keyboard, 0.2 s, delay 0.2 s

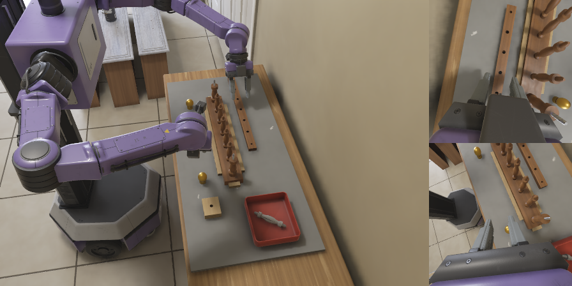R -53 832 717, 3 86 50, 100 0 -5, 34. L 95 911 1039, 8 88 -46, -99 0 -17, 46. Base. Camera 988, 0 75 66, 100 0 0

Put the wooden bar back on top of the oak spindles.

L> f8 s3
